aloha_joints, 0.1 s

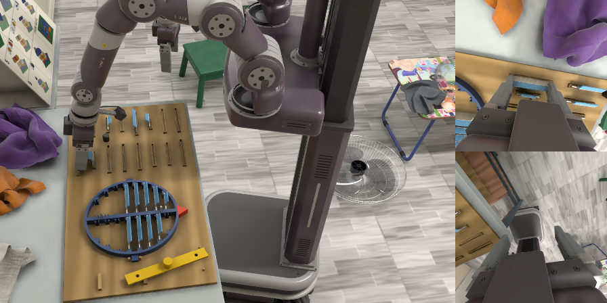R joints -16 21 21 126 0 13 16, 332 -112 88, 0 0 -100, 0 -100 0, 94. L joints 11 36 28 93 -3 12 10, 487 274 40, 19 5 -98, 30 -95 1, 69. Torso joints 702. Base. Camera 45 1221 1072, 5 -70 -71, -99 -12 5
[0.189, 0.624, 0.482, 1.625, -0.058, 0.214, 0.173, 0.73, -0.275, 0.362, 0.367, 2.192, -0.002, 0.220, 0.277, 1.00, 0.702, 0.000, 0.000, 0.000]

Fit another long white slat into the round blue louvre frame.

[0.201, 0.566, 0.465, 1.657, -0.036, 0.259, 0.139, 0.65, -0.276, 0.362, 0.368, 2.193, -0.003, 0.219, 0.278, 1.00, 0.702, 0.000, 0.000, 0.000]
